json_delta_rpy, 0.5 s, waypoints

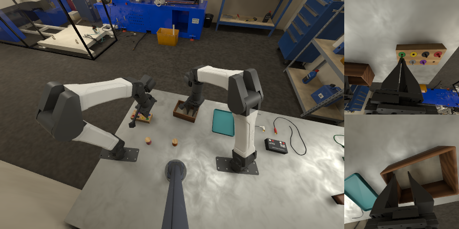R 320 -62 43, -18 -3 -98, 46 88 -11, 31. L 269 192 54, 22 -10 -97, 39 92 0, 4. Camera -89 7 633, 55 6 -83, 10 -100 0

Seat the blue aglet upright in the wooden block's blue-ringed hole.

{"right": {"position": {"x": -16.3, "y": -4.0, "z": -24.4}, "rotation": {"roll": -6.1, "pitch": -9.6, "yaw": 13.6}}, "left": {"position": {"x": -0.9, "y": 0.3, "z": -3.6}, "rotation": {"roll": 0.4, "pitch": 0.9, "yaw": 0.0}, "grip": 0.00}}
